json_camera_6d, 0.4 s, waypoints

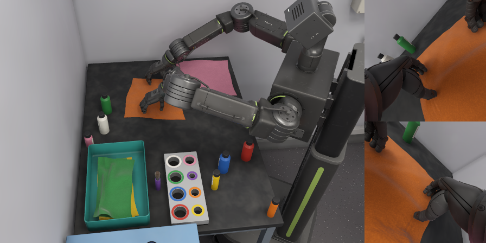R -111 -173 1650, -1 68 73, -100 -4 2, 52, tips 13 7 104, 17 72 106, 4 72 105, -10 72 102, -23 74 92. L -120 -55 1539, -3 68 73, 100 4 0, 52, tips 13 -7 105, 18 -72 106, 3 -72 105, -11 -72 102, -23 -74 91. Base. Camera 1107, 3 -68 -73
{"right": {"position": [-0.111, -0.173, 1.650], "rotation": [-0.039, 0.731, -0.681, -0.999, -0.039, 0.016], "gripper": 0.052, "thumb": [0.013, 0.007, 0.104], "index": [0.017, 0.072, 0.106], "middle": [0.004, 0.072, 0.105], "ring": [-0.010, 0.072, 0.102], "little": [-0.023, 0.074, 0.092]}, "left": {"position": [-0.120, -0.055, 1.539], "rotation": [0.033, -0.732, 0.680, 0.999, 0.042, -0.003], "gripper": 0.052, "thumb": [0.013, -0.007, 0.105], "index": [0.018, -0.072, 0.106], "middle": [0.003, -0.072, 0.105], "ring": [-0.011, -0.072, 0.102], "little": [-0.023, -0.074, 0.091]}, "base": [0.000, 0.000, 0.000]}

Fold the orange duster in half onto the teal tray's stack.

{"right": {"position": [-0.111, -0.169, 1.655], "rotation": [-0.039, 0.731, -0.681, -0.999, -0.038, 0.016], "gripper": 0.052, "thumb": [0.013, 0.008, 0.104], "index": [0.017, 0.072, 0.106], "middle": [0.004, 0.072, 0.105], "ring": [-0.010, 0.072, 0.102], "little": [-0.023, 0.073, 0.091]}, "left": {"position": [-0.119, -0.052, 1.542], "rotation": [0.033, -0.732, 0.680, 0.999, 0.042, -0.004], "gripper": 0.052, "thumb": [0.013, -0.007, 0.105], "index": [0.018, -0.071, 0.105], "middle": [0.003, -0.072, 0.105], "ring": [-0.011, -0.072, 0.102], "little": [-0.023, -0.073, 0.091]}, "base": [0.000, 0.000, 0.000]}
